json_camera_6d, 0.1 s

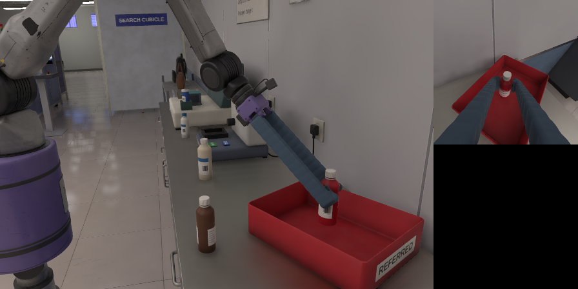R 280 118 875, 65 75 -8, -44 28 -85, 43. Camera 1399, -4 -95 -30
{"arm": {"position": [0.280, 0.118, 0.875], "rotation": [0.620, -0.593, -0.514, -0.437, 0.283, -0.854], "gripper": 0.043}}

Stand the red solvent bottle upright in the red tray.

{"arm": {"position": [0.281, 0.146, 0.883], "rotation": [0.619, -0.595, -0.513, -0.436, 0.283, -0.854], "gripper": 0.033}}
